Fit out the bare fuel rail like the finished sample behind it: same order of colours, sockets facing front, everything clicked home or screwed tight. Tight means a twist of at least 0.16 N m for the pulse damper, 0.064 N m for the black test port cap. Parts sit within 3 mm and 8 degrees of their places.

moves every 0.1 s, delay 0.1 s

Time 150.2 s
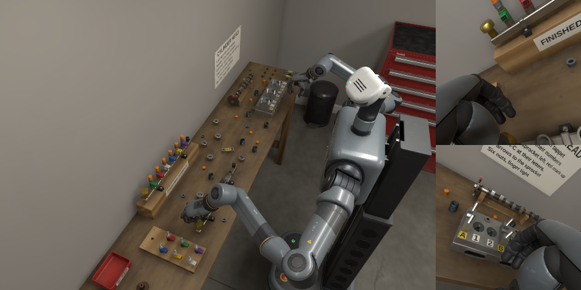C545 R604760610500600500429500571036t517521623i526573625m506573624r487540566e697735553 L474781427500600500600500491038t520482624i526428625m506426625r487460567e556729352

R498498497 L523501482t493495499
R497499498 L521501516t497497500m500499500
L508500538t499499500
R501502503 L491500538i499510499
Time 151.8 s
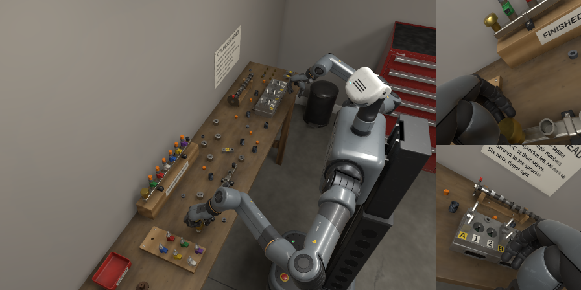C545 R604760609500600500429500571036t517521623i526573625m506573624r487540566e696735553 L478782424500600500600500492037t516480624i526428624m506426625r487460567e558725349

R497500500 L499501498
Lm500499500
hold
hold
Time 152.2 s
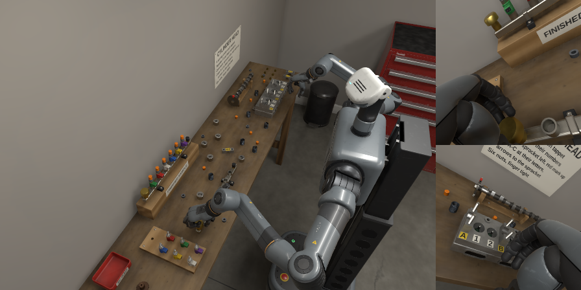C545 R603760609500600500429500571036t517521623i526573625m506573624r487540566e696735553 L477782424500600500600500492038t516480624i526426625m506426625r487460567e559725349

L500499499
hold
hold
hold
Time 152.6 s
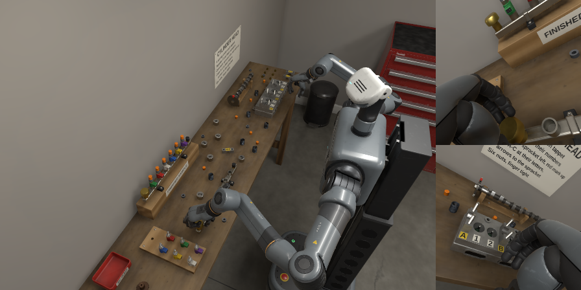C545 R603760609500600500429500571036t517521623i526573625m506573624r487540566e696735553 L477782423500600500600500492038t516480624i526426625m506426624r487460567e559725349

hold
Lt501495500i500505500m500505500
hold
Lt500495500i500505500m500505500
Lt500501500i500500499m500502500
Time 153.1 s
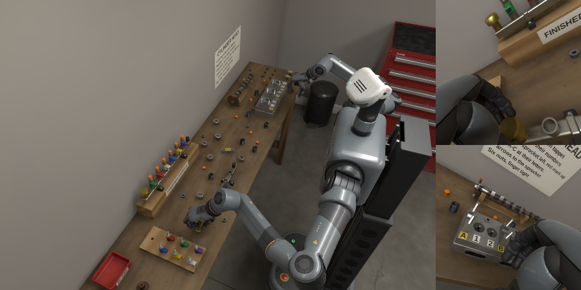C545 R603760609500600500429500571036t517521623i526573625m506573624r487540566e696735553 L478782423500600500600500492032t517477624i526429625m506429625r487460567e559725349

L501500500t501492498i500504499m500503499r500500499
Lt502482495i499509498m500507497r500500497
hold
Li499509498m500508497r500500497
Li499510498r500500497
Lt501484496r500500497
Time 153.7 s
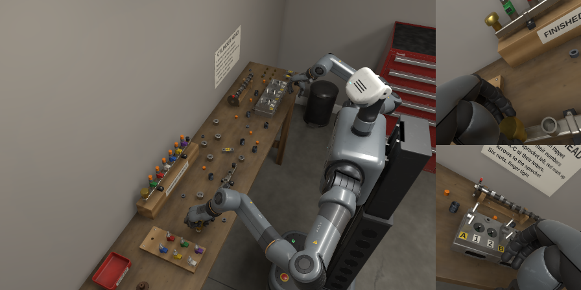C545 R603760609500600500429500571036t517521623i526573625m506573624r487540566e696735553 L478782423500600500600500492029t517475623i526430624m506430624r487460563e559725349

Lr500500497
Lt501483496r500500497
hold
L500499500500505500500t502482495m500509497r500499498
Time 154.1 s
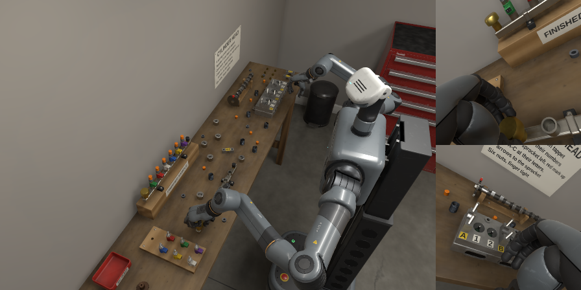C545 R603760609500600500429500571036t517521623i526573625m506573624r487540566e696735553 L478782423500600500600500492029t517475623i526430625m506431624r487459560e559725349

L500500500500512500500i499511497
L501500500500517500500t502479494i499512497m500510497r500499499
L501500500500519500500t500478494r500499499
L501500500501520500500i499513497r500499499
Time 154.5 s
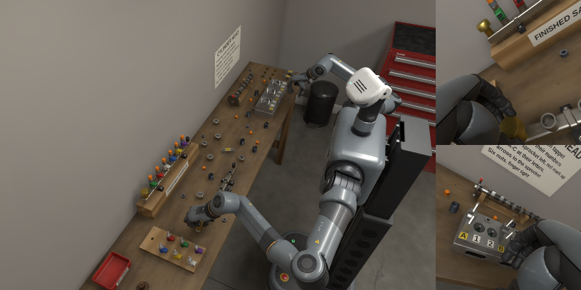C545 R603760609500600500429500571036t517521623i526573625m506573624r487540566e696735553 L478782423500600500597500477028t519475623i526430625m506431624r487458558e560721348

L501500500501520500500
L501500500500517500500t497479494
L501500500500512500500
L500500500500498500500t495480494
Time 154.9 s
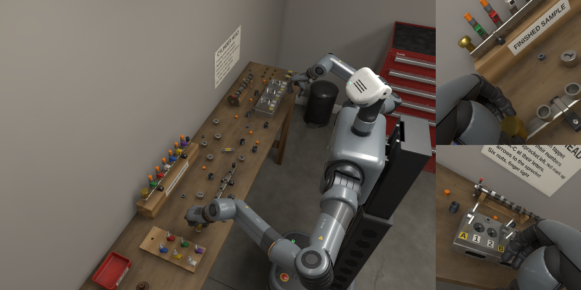C545 R603760609500600500429500571036t517521623i526573625m506573624r487540566e696735553 L478782423500600500588500452027t521474623i526429625m506431624r486457557e561715347

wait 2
L500500500
hold
Lt496484496i499510498m500508498
L500499500t498495499i500503499m500503499
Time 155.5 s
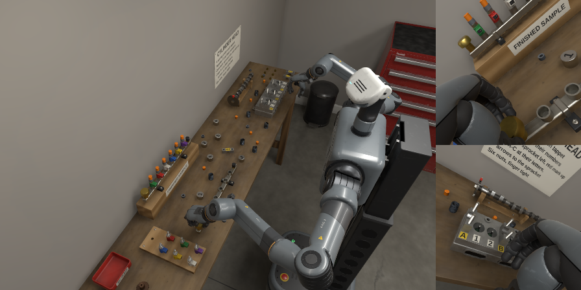C545 R603760609500600500429500571036t517521623i526573625m506573624r487540566e696735553 L477782423500600500589500454030t520476624i526429625m506430625r486457557e561716347

Lt500501500i500499500m500499500
L500499500t500501500i500499500m500499500
L500498500t500501500i500498500m500498500
L500497500t500502500i500498500m500498500
L500495500t500503500i500497500m500496500
L500486499t500503500i500498500m500497500
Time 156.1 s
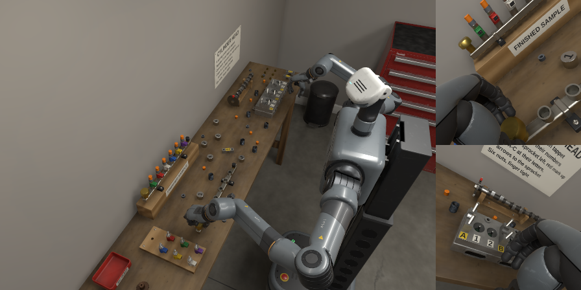C545 R603760609500600500429500571036t517521623i526573625m506573624r487540566e696735553 L477780423500600500588500453035t520478624i526426625m506427625r486457557e561715347

L500478496t499503500r500501504
L501480485501499502500t498502500r500502506
L502485476502498503500t498501500r500502507
L502493470502498504500r500501505e511423517
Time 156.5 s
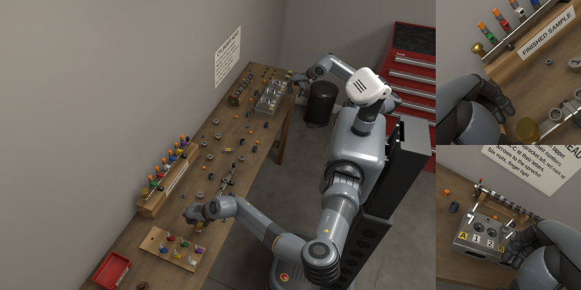C545 R603760609500600500429500571036t517521623i526573625m506573624r487540566e696735553 L477772417497600502589504455039t518481624i526425625m506425625r487460563e565698347

L502502464503498505500t499500500r500500504e509434521
L502508462503498504500
L502511467502499503500
L502510478
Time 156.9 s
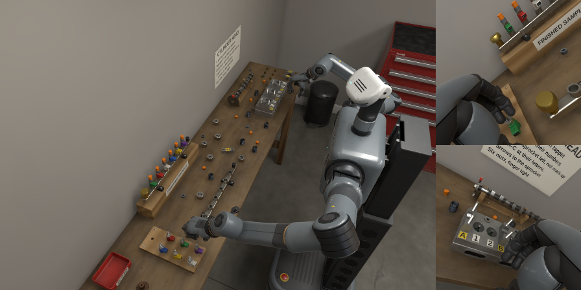C545 R603760609500600500429500571036t517521623i526573625m506573624r487540566e696735553 L477774402489599505590512457039t517481624i526425625m506425625r487460566e569681351

L502506490501499500500
L501502498
L500500501500500500500
hold
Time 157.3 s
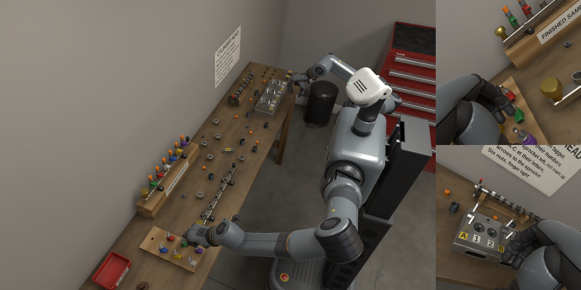C545 R603760609500600500429500571036t517521623i526573625m506573624r487540566e696735553 L477775400489599505590512458039t517481624i526425625m506425625r487460566e570682350

hold
hold
hold
L500501500
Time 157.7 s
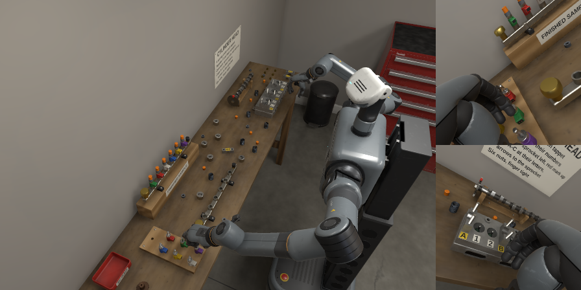C545 R603760609500600500429500571036t517521623i526573625m506573624r487540566e696735553 L477776400489599506590512458039t517481624i526425625m506425625r487460566e570682350

hold
hold
hold
L498501501500498500500
L497503501500497500500
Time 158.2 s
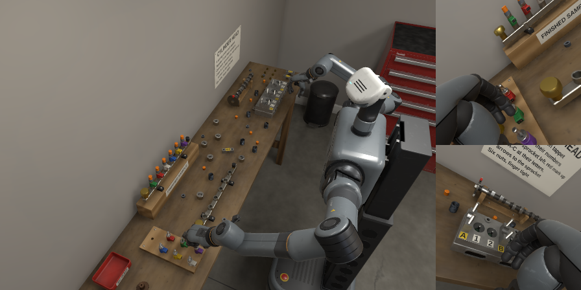C545 R603760609500600500429500571036t517521623i526573625m506573624r487540566e696735553 L477776400489599505590512458039t517481624i526425625m506425625r487460566e569683350

L498510501500498500500
L499516499
L500522500
L500525500
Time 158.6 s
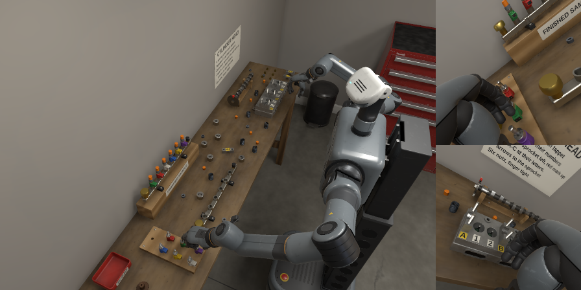C545 R603760609500600500429500571036t517521623i526573625m506573624r487540566e696735553 L476780400489599505591512461039t517481624i526425625m506425625r487460566e568687349

L500521500
L500514500
L501507500
hold
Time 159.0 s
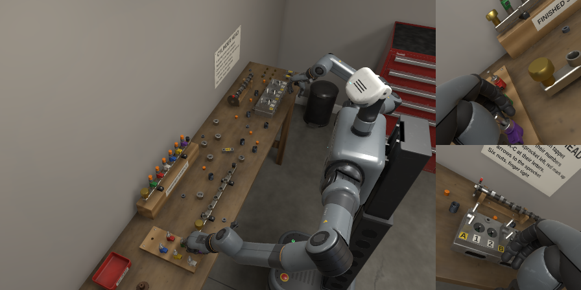C545 R603760609500600500429500571036t517521623i526573625m506573624r487540566e696735553 L476789400489599505591512461039t517481624i526425625m506425625r487460566e566694347

L500500500
hold
Lt500497500i500503500m500503500
Lt500495500i499506500m500505500
Lt500495500m500505500
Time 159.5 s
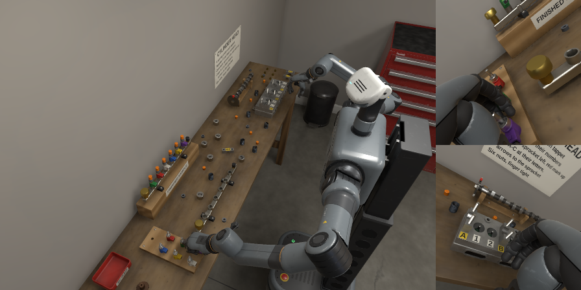C545 R603760609500600500429500571036t517521623i526573625m506573624r487540566e696735553 L476789400489599505591512461038t517480624i526426625m506426625r487460566e566695347

Lt499500500i499506500m500505500
Li499506500m500505500
Lt500501500i499506500m500505500
Li500501500m500506500
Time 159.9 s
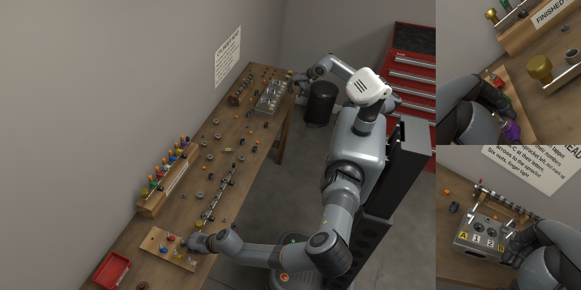C545 R603760609500600500429500571036t517521623i526573625m506573624r487540566e696735553 L476789400489599505591512461030t517479624i525433625m506433625r487460566e566695347

Lt501494499i500503499m500502499
Lt501485497i499506498m500504498r500500498
Lt501482496i499508498m500505497r500500497
Lr500500497
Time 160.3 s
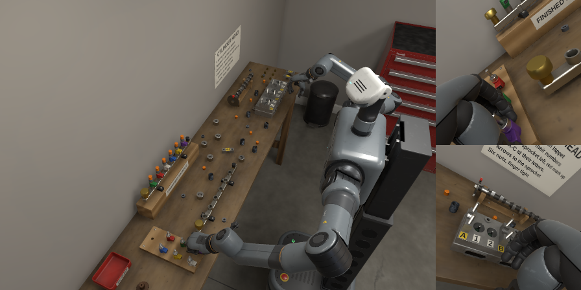C545 R603760609500600500429500571036t517521623i526573625m506573624r487540566e696735553 L476789400489599505591512461026t517478624i525435625m506435625r487459565e566695347

Li499509498m500507498r500500497
Lr500500497
Lm500508497r500500497
hold
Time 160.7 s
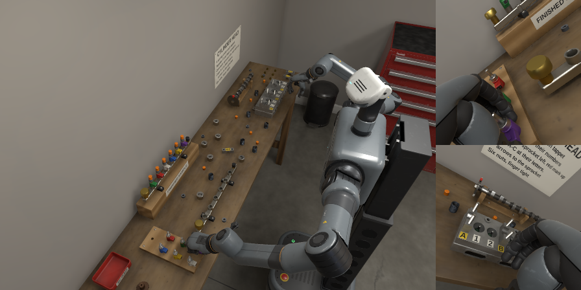C545 R603760609500600500429500571036t517521623i526573625m506573624r487540566e696735553 L476789400489599505591512461026t516477623i525435625m506435625r487459561e566695347

L500497500m500507497r500499497
L500483501
L500468505
L503460516r500499498
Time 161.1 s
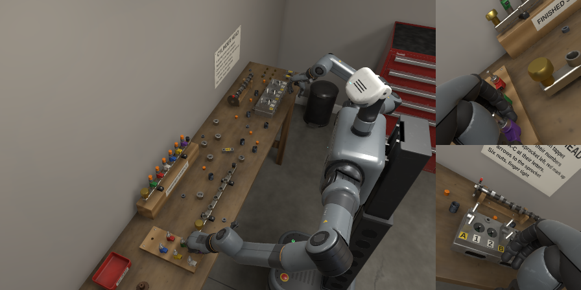C545 R603760609500600500429500571036t517521623i526573625m506573624r487540566e696735553 L476786400489599505591512461026t516477623i525435625m506435625r487459558e566692348

L507459527
L509463533499500500500
L509468537
L510481543t502482496i499510497m500508497
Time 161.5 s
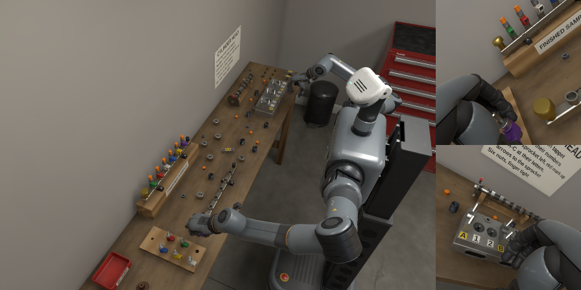C545 R603760609500600500429500571036t517521623i526573625m506573624r487540566e696735553 L479769410489599505591512461026t516477623i525436625m506435624r486458556e570682350

L511494547t502483496i499509497m500507497r500499500
L511503549t502481496i499510497m500508497
L511505549500500501500t502479495i499511497m500509497
L512506549t502478494i499512496m500509496
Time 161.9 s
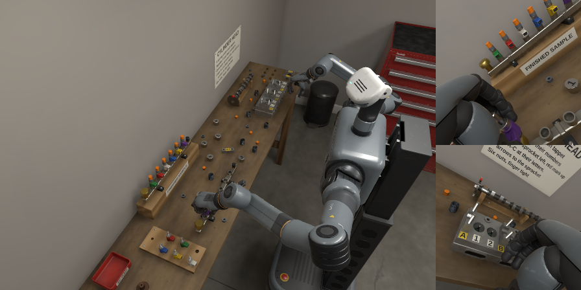C545 R603760609500600500429500571036t517521623i526573625m506573624r487540566e696735553 L485766433490599504591511461025t516477624i525436625m506435624r486457556e561700348

L512506549501500501500
L514505550m500510496
L516505548e471546527
L518506548e472540532
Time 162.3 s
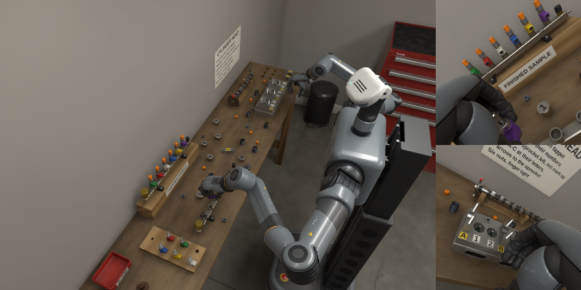C545 R603760609500600500429500571036t517521623i526573625m506573624r487540566e696735553 L490768451489599505591512461025t516477624i525436625m506436624r486457556e551720353

L520507547e473534537
L522506545
L523506545
L523506545
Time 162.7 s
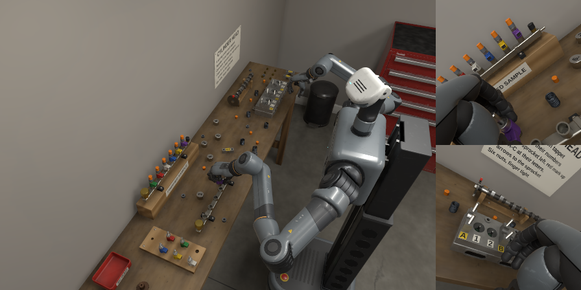C545 R603760609500600500429500571036t517521623i526573625m506573624r487540566e696735553 L501771474489599505591512461025t516477624i525436625m506436624r486457556e538739373

L523507544
L519509536e489514536
L514510526
L508507513
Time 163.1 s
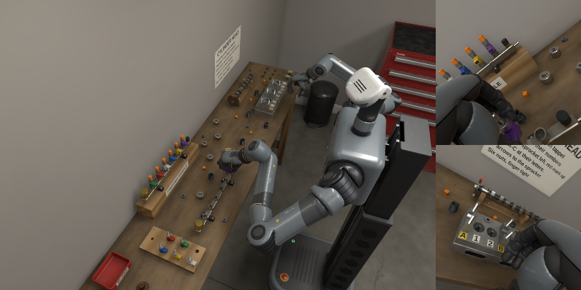C545 R603760609500600500429500571036t517521623i526573625m506573624r487540566e696735553 L509775490489599504591512460025t516477624i525436625m506436624r486457556e534745387

L503503504
hold
hold
L500502500502500498500
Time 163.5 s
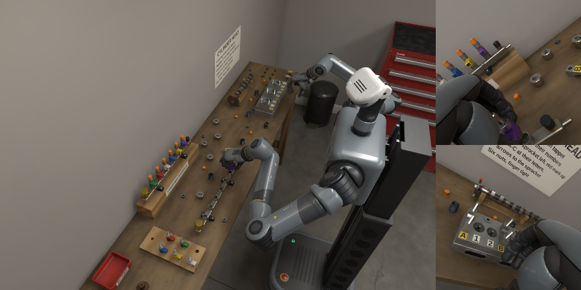C545 R603760609500600500429500571036t517521623i526573625m506573624r487540566e696735553 L511776493489599505591512460025t516477624i525436625m506436624r486457556e534747391

L501504500503500496500
L501505499
L500504499501500499500
L500506500
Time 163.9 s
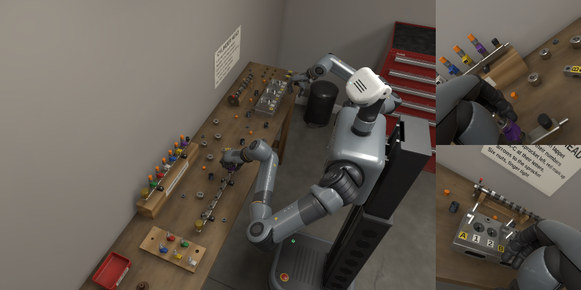C545 R603760609500600500429500571036t517521623i526573625m506573624r487540566e696735553 L512778493492599507591510461025t516477624i525436625m506436624r486457556e534748389

L500508500
L500508500
L500507500
hold
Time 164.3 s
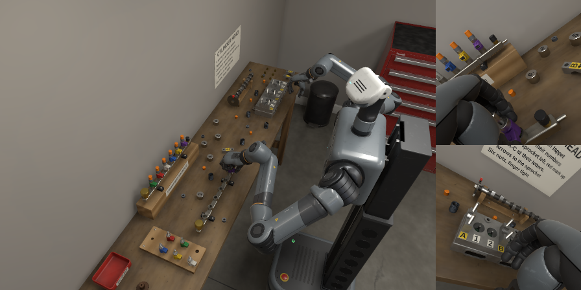C545 R603760609500600500429500571036t517521623i526573625m506573624r487540566e696735553 L512781493492599507591510461025t516477624i525436625m506436624r486457556e535749389

hold
hold
L500501500
L501504500
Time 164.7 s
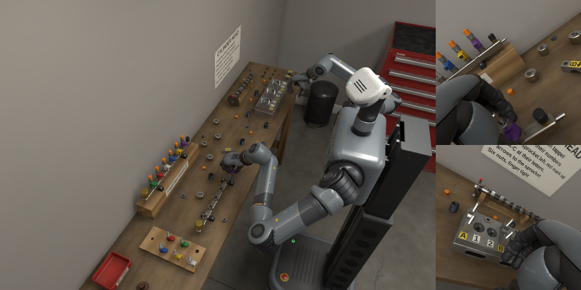C545 R603760609500600500429500571036t517521623i526573625m506573624r487540566e696735553 L512782493492599508591510461025t516477624i525436625m506436624r486457556e536749389

L501506500t504478494m500509497
L500500500
hold
L499500500
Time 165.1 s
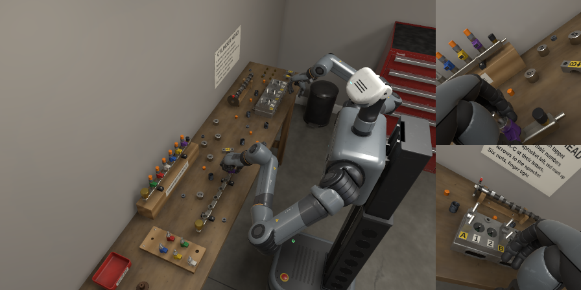C545 R603760609500600500429500571036t517521623i526573625m506573624r487540566e696735553 L512782493492599508591510461025t517477624i525436625m506436624r486457556e536749389

hold
hold
hold
Lt501484497i499508498m500506498
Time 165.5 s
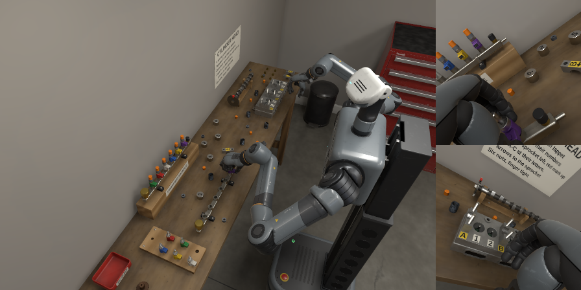C545 R603760609500600500429500571036t517521623i526573625m506573624r487540566e696735553 L512782493492599508591510461025t517477624i525436625m506436624r486457556e536749389

L500499500t500495499i500502499m500502499
Lt500501500i500499500m500499500
L500499500t500501500i500499500m500499500
L500498500t500501500i500498500m500498500
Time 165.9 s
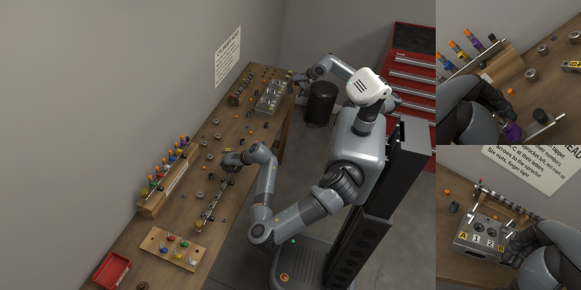C545 R603760609500600500429500571036t517521623i526573625m506573624r487540566e696735553 L512782493492599507591510461028t517479624i525435625m506435625r486457556e536749389

L500495500t500502500i500498500m500498500
L500487500t500505500i501492500m500492500r500501502
L499478500i501492500m500492500r500502506
L492473502497501495500t500501500r500503507
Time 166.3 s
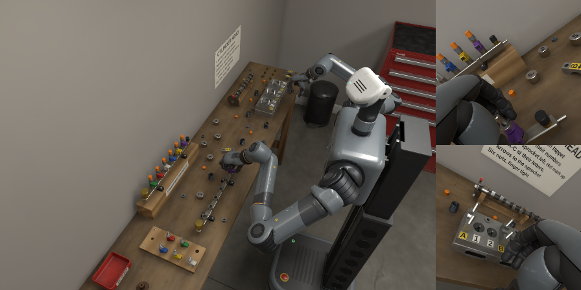C545 R603760609500600500429500571036t517521623i526573625m506573624r487540566e696735553 L512779493492599508591510461034t517481624i526431625m506431625r486457557e535748389

L484474506493501491500t500498500i500498500m500498500r500502506
L479485509492502489500r500501504
L478497509493502489500r500500503
L485500506495501493500
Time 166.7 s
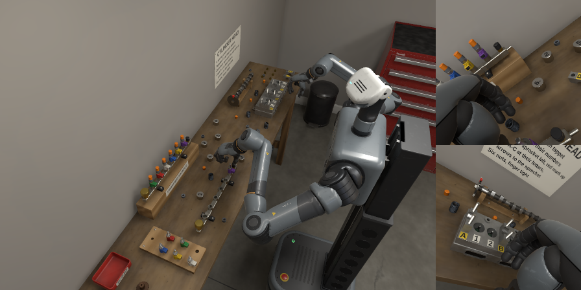C545 R603760609500600500429500571036t517521623i526573625m506573624r487540566e696735553 L505769496506600498591494458040t517482624i526425625m506425625r487460565e529742398

hold
hold
hold
L500506500501500501500
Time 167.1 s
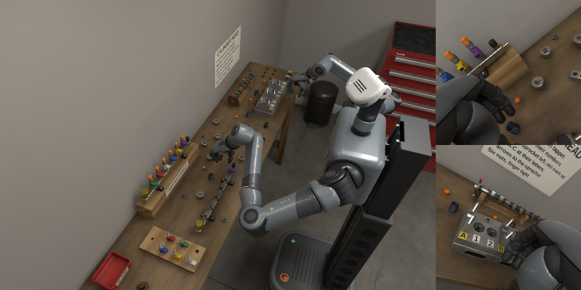C545 R603760609500600500429500571036t517521623i526573625m506573624r487540566e696735553 L503769497510599495590489458040t517481624i526425625m506425625r487460566e528741400

L500511500
L501515499
L501521499t500498500e503504496
L500524499t501498500
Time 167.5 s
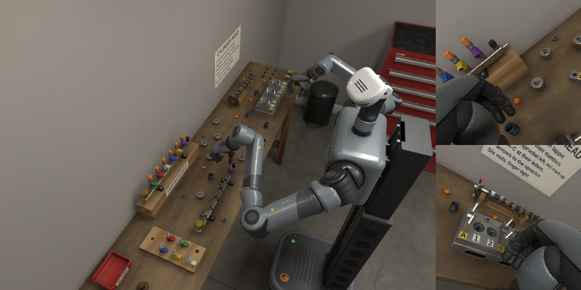C545 R604760609500600500429500571036t517521623i526573625m506573624r487540566e696735553 L503770497509600497590491458041t516483624i526425625m506425625r487460566e529742399

L500527498
L500527498t502497501
hold
Lt503496501
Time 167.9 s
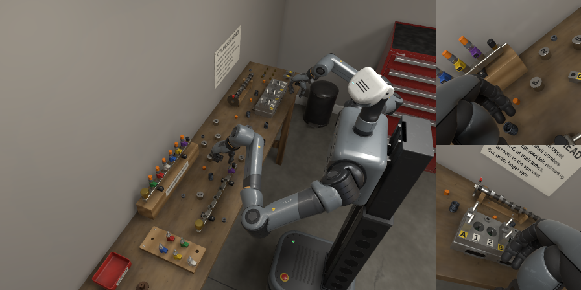C545 R604760609500600500429500571036t517521623i526573625m506573624r487540566e696735553 L503770498510599496590489458041t515483623i526425625m506425625r487460566e528741400

L500527497
L500524497t504495502
L500510497
L499494496
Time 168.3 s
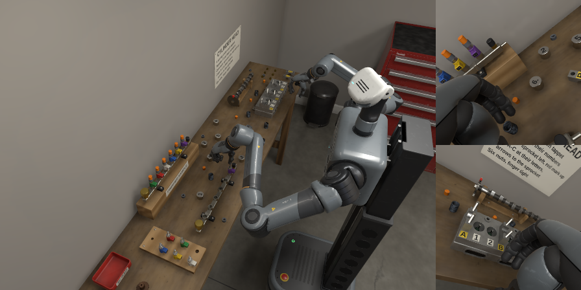C545 R604760609500600500429500571036t517521623i526573625m506573624r487540566e696735553 L504770497512599495590487458039t517480624i526425625m506425625r487460566e528741400

L495480486501500504500t503498501
L492471473502500505500t501500500
L492482460502500504500t499502499
L489497452501500503500t498503499
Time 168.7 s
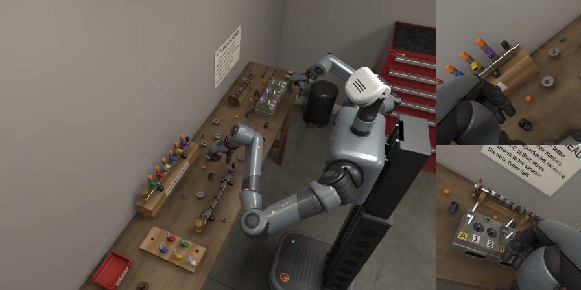C545 R603760609500600500429500571036t517521623i526573625m506573624r487540566e696735553 L501762489508600497590492458037t519478625i526425625m506425625r487460566e529739394

L486505450501500503500e521492450
L486507451501500503500e524488451
L487507451501500503500
L488507451501500502500
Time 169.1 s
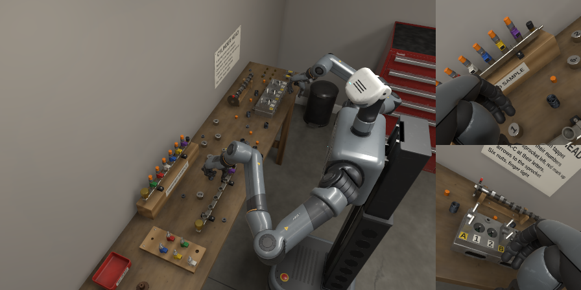C545 R603760609500600500429500571036t517521623i526573625m506573624r487540566e696736553 L495764468503600499591497458040t517481624i526425625m506425625r487460566e537735373

L488507451501500502500
L487507450501500503500
L487507451501500503500
L487507451501500502500
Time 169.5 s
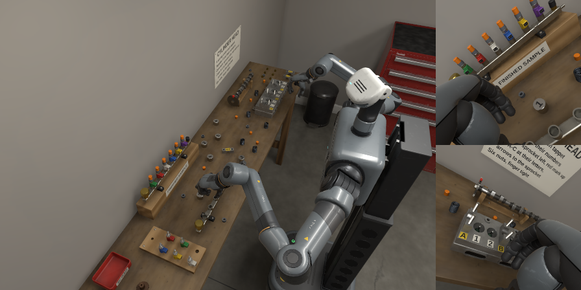C545 R603760609500600500429500571036t517521623i526573625m506573624r487540566e696735553 L488767446499600501591501458040t517481624i526425625m506425625r487460566e550727355

L487507450501499502500
L487507451501499502500e526454487
L489506457500500502500e520451494
L491505465500500502500e515463498
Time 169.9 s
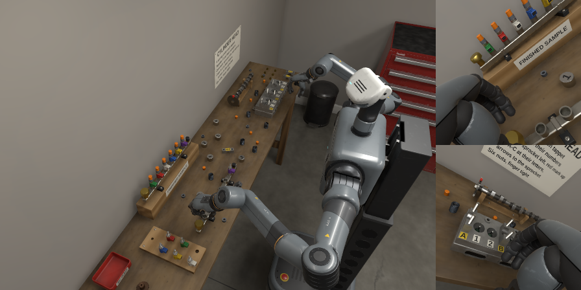C545 R603760609500600500429500571036t517521623i526573625m506573624r487540566e696735553 L481770423495600503591505458040t517481624i526425625m506425625r487460566e565705345

L491506468501500502500e516495494
L489506461501500502500e522521488
L487507452501500503500e524525488
L486507448501499503500
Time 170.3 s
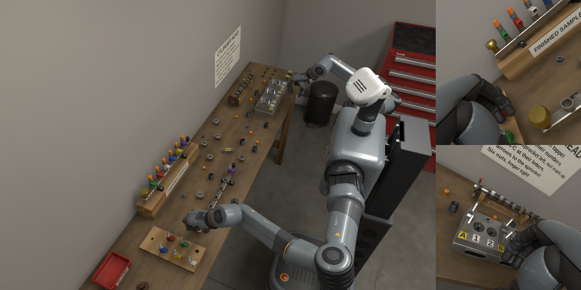C545 R603760609500600500429500571036t517521623i526573625m506573624r487540566e696736553 L477772409492600504590509458040t517481624i526425625m506425625r487460566e571705343

L487507450501499503500
L489508459
L491509470500500501500
L495506484
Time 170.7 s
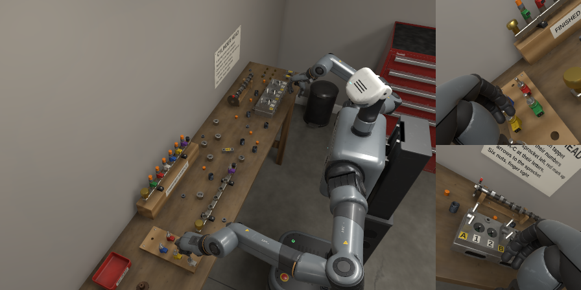C545 R603760609500600500429500571036t517521623i526573625m506573624r487540566e696735553 L472775390489599506590512458040t517481624i526425625m506425625r487460566e578711340

hold
hold
hold
hold
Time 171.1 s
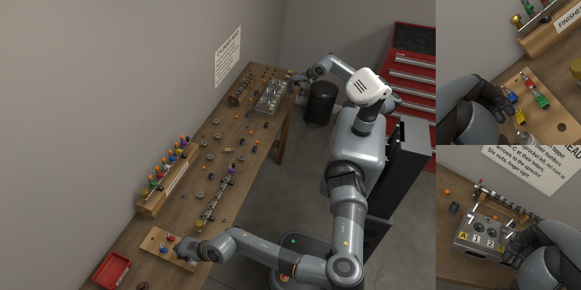C545 R603760609500600500429500571036t517521623i526573625m506573624r487540566e696735553 L471776387489599506590513458040t517481624i526425625m506425625r487460566e579711340

hold
hold
L499500501
hold
hold
